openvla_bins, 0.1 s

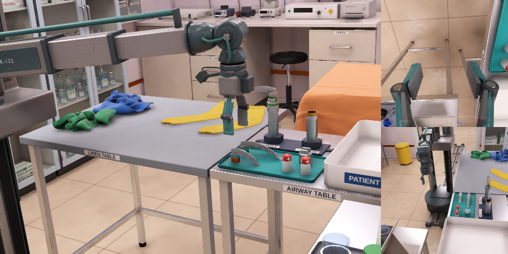R 113 -3 1268, 7 95 32, 54 -30 79, 63. Base. Camera 608, -7 -95 -32

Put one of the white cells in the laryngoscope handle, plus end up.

144 132 143 128 128 128 156 128 128 128
